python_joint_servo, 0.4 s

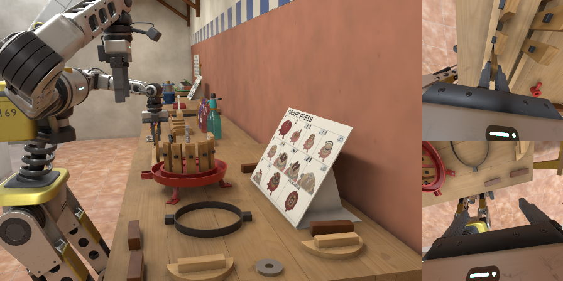R joints 128 71 -83 127 -51 115 -114, 260 -270 372, 0 0 -100, 0 -100 0, 110. L joints 74 94 -85 117 -94 80 -67, 317 430 116, 0 0 -100, 100 0 0, 11. Torso joints 400. Base. Camera 349 -1135 445, 13 97 -22, 99 -14 -3
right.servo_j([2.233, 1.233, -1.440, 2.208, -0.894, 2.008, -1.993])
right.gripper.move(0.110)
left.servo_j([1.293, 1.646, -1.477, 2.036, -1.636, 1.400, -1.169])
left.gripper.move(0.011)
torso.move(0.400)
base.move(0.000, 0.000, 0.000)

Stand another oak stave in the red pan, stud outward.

left.servo_j([1.333, 1.660, -1.411, 2.049, -1.589, 1.494, -1.174])
left.gripper.move(0.000)
